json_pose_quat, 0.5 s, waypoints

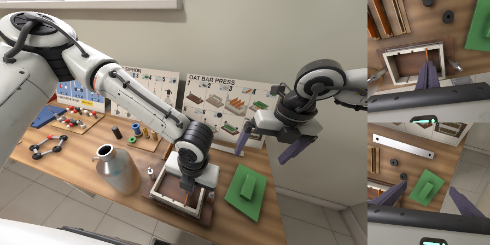R 421 -180 146, 0 0 -100, 0 -100 0, 128. L 299 29 58, 0 0 -100, -15 -99 0, 2. Base. Head 12 43. Camera 151 17 503, 72 15 -68, 21 -98 0
{"right": {"position": [0.421, -0.180, 0.146], "rotation": [0.001, -1.000, 0.001, 0.000], "gripper": 0.128}, "left": {"position": [0.299, 0.029, 0.058], "rotation": [0.002, -0.997, 0.077, 0.001], "gripper": 0.002}, "base": [0.000, 0.000, 0.000], "head": [0.212, 0.750]}

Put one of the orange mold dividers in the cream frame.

{"left": {"position": [0.299, 0.029, 0.045], "rotation": [0.001, -0.997, 0.077, 0.001], "gripper": 0.024}}
